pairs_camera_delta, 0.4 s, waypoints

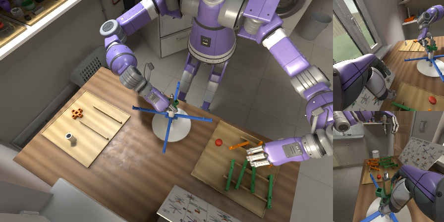R 22 -29 852, 47 17 86, 53 73 -43, 40, tips 15 8 124, 15 82 125, 7 45 62, -10 42 56. L 297 131 617, -16 32 93, 96 -19 22, 45, tips 15 -17 124, 21 -77 125, 4 -77 125, -12 -78 122. Base. Camera 918, -1 -51 -86

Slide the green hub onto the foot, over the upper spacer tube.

R: position x=+0 y=+12 z=+20 rotation rx=-0.1 ry=+0.0 rz=+0.1 grip=-15 thumb thumb_x=+1 thumb_y=+16 thumb_z=-1 index index_x=+1 index_y=-15 index_z=-1 middle middle_x=+0 middle_y=+0 middle_z=+0 ring ring_x=+0 ring_y=+0 ring_z=+0 | L: position x=+0 y=+0 z=+0 grip=+1 thumb thumb_x=+0 thumb_y=+0 thumb_z=+0 index index_x=+0 index_y=+0 index_z=+0 middle middle_x=+0 middle_y=+0 middle_z=+0 ring ring_x=+0 ring_y=+0 ring_z=+0 | base forward=+0 left=+0 turn_left=+0.0
